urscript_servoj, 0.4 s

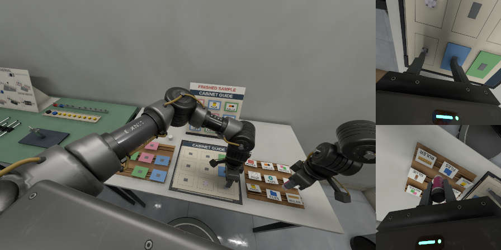R joints 104 50 -121 126 -68 -4 118, 409 -329 105, 0 0 -100, -71 70 0, 25. L joints 84 -14 -109 83 -68 2 102, 398 -98 23, -10 -6 -99, 99 9 -11, 63. Torso joints 748. Base. Head 16 47. Camera 124 23 639, 66 19 -73, 28 -96 0
servoj([1.8164, 0.8651, -2.1140, 2.2015, -1.1884, -0.0720, 2.0569]) # right
rq_move(197) # right
servoj([1.4595, -0.2394, -1.8963, 1.4406, -1.1884, 0.0303, 1.7830]) # left
rq_move(109) # left
set_torso([0.748])
set_base([0.000, 0.000, 0.0000])
set_head([0.2815, 0.8189])

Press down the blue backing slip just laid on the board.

servoj([1.8177, 0.8646, -2.1134, 2.1965, -1.1889, -0.0670, 2.0529]) # right
rq_move(255) # right
servoj([1.4575, -0.2339, -1.8937, 1.4360, -1.1875, 0.0444, 1.7741]) # left
rq_move(108) # left
set_torso([0.747])
set_base([0.000, 0.000, -0.0001])
